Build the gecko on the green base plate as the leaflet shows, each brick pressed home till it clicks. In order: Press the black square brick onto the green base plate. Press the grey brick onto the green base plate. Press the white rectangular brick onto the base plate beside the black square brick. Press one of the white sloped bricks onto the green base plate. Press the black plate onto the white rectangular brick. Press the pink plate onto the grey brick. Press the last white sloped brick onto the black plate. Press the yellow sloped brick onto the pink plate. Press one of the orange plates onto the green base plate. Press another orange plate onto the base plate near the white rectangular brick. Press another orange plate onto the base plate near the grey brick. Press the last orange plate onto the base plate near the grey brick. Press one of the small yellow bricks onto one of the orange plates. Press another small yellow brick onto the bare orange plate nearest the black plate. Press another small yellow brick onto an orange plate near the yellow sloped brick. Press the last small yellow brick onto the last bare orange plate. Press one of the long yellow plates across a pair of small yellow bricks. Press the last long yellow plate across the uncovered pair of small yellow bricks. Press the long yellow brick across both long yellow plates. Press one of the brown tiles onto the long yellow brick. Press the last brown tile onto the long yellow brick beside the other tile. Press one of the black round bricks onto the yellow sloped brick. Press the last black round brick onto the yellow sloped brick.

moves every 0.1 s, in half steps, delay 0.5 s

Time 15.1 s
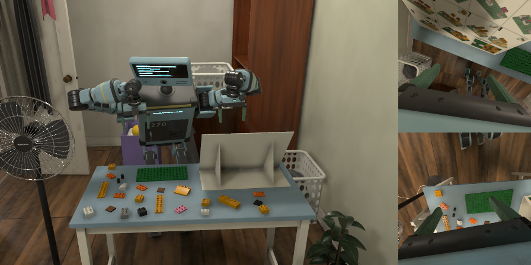C522 R418656644501600499598499521110e345622656 L539645644499600500402499478110e572617708

hold
R500498500 L500496500
R500490500e504504494 L500488500e502506494
R500478502e505502492 L498478500e501506488
R500470500e506492494 L500472500e501496490
R500462500e506482496 L500464502e499486492
R500456500498500500500e506476498 L498454502e495478492
R500450500e510474497 L500448500e491474491
R500452500e508474497 L500452500498500500500e494470494
R500458500e506470500 L500460500e496464500
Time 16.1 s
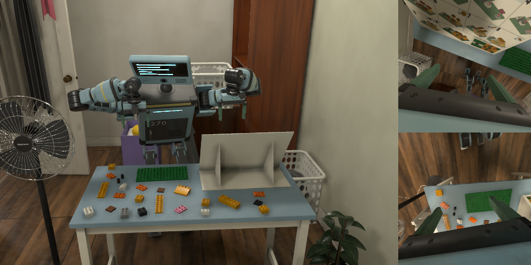C522 R418651644501600499598499521110e345621654 L539641644499600500402499478110e572617706

R500460500e504470502 L500460500e496460502
R500460500e504468502 L500458500e494458500
R500458500e504466502 L500456500e494456502
R500460500e504468502 L500460500e494458502
R500460500e504470502 L500462500e494462502
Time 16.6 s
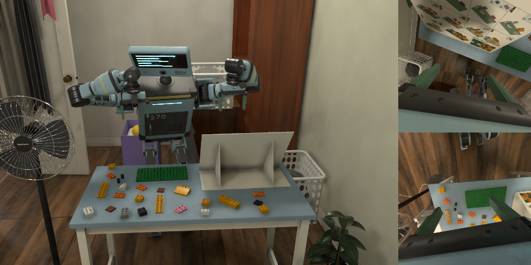C522 R418639644501600499598499521110e347614654 L539628644499600499402499478110e571609705

R500464500e502472502 L500466500e496466502
R500464502e502470502 L500464500e496464502
R500462502e502468502 L500462500e496462502
R500458500e502464504 L500456502e494458502
R500462500e502464504 L500460500e496460504
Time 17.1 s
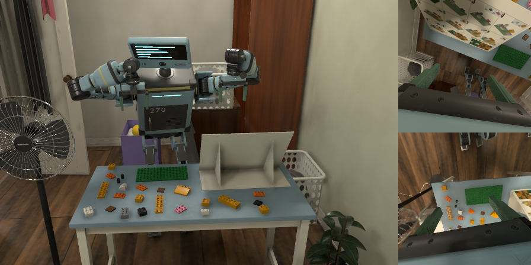C522 R418629644501600499598499521110e348607654 L539618644499600499402499478110e569600706

R500458500498500500500e502462506 L500456500e494456504
R500454500e502458506 L498454500e494454504
R500454500e503456508 L500454502498500498500e494454506
R500454502e503456510 L500454502e492454505
R500456502e503460510 L500456500e492458505
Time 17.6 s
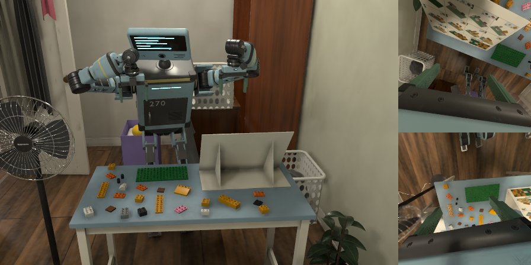C522 R418617644501600499598499521110e349596655 L539606645499600499402499478110e568588706

R500456500e503458512 L500456500e488456505
R500460500e501462512 L500460500e490458507
R500464500e503466512 L500464500e488462505
R500466500e503468514 L500466500e486464507
R500468500e503466518 L500470500e485462509
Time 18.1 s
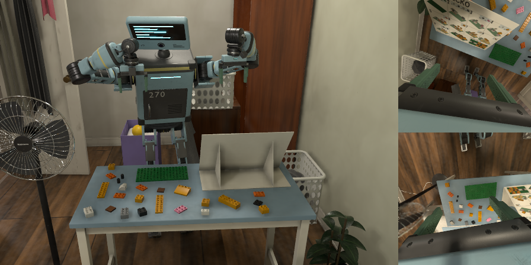C522 R418605645501600498598499521110e350585657 L539594645500600498402500478110e566576708

R502476498e501466522 L500476498502500502500e481462511
R502486498502500500500e503482516 L500488496e482474505
R500498496e504500506 L500500494502500500500e490490501
R500506496502500500500 L502510496
R500500498500500500500 L502500498500500500500
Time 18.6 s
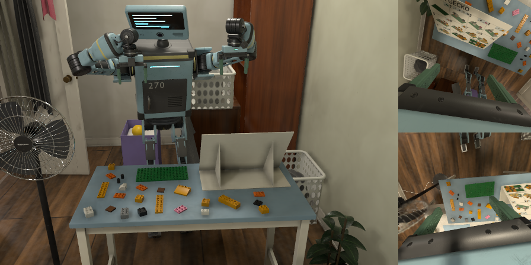C522 R418594645501600498598500521110e351575661 L539584645500600498402500478110e562565710

hold
hold
hold
B503500502
B511499508
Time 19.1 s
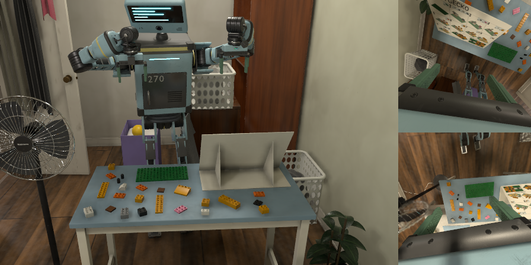C522 R418594644501600500598499521110e352574663 L540584644499600500402499478110e560562710

B524498516
B538497525
B549496532
B557495538
B561495541
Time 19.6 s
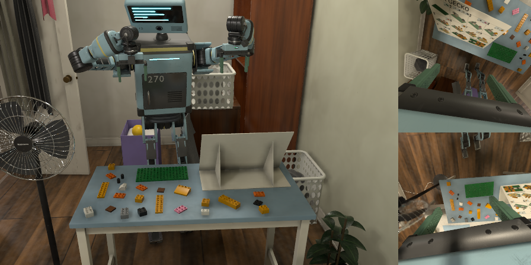C522 R419593643501600499597499522110e353574660 L541583644499600499403499478110e561562709

B562496542
B560496540
B555496537
B546497531
B534498523
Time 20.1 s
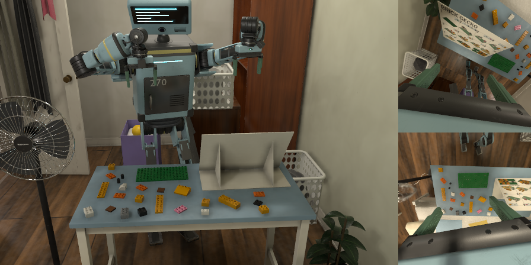C522 R436594617501600499595499533110e365574633 L556583631499600500406499467110e567562701

B522498515
B509499507
hold
hold
hold
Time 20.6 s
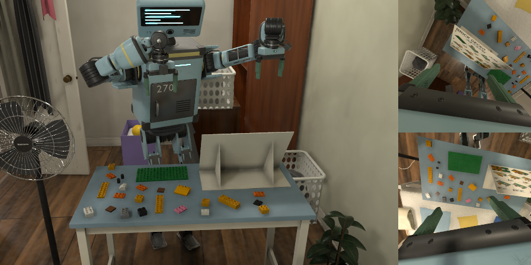C522 R461594588501600500589499545110e389574593 L578584618499600500411499455110e580562689

hold
hold
R494524489e483498503 B500500500
R488550481500500500460e466494505
R483576474500500500460e456496507
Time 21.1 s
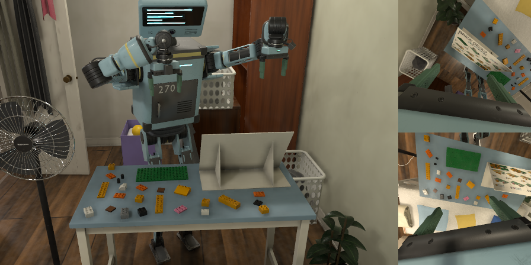C522 R464593586501600499588499547110e394573586 L580583619500600499412499453110e582562688

R482590468500498500460e458500507
R482596461500498500463e464516505
R481596463e471536500
R479596465e476546499
R479594463500498500500e480544500
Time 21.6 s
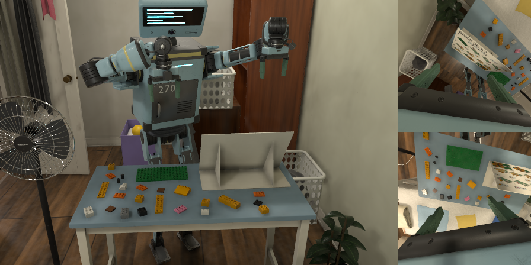C522 R462603583501600499588500547089e388573587 L580583619499600499412499453110e582562688

R480592459
R480594459
R478592457
R477592452500498500500
R478588450
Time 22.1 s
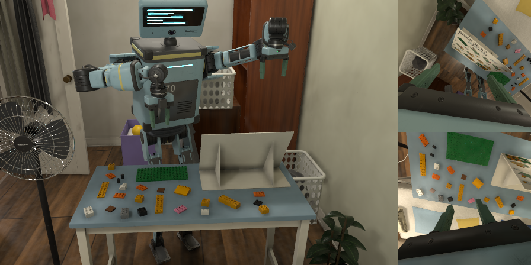C522 R457629572501600500588500548052e381581588 L580583618499600499412499453110e582562687

R478588450
R478586448
R476586448
R477586446500498500500
R477586446
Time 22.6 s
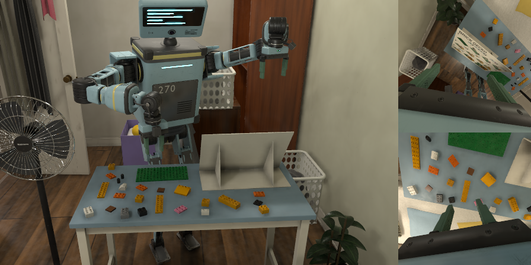C522 R451654560500600500587500549052e379593588 L580583618499600499412499453110e582562687

R479584446
R478582448498498500500e536534502
R483572456
R485560464
R492548480
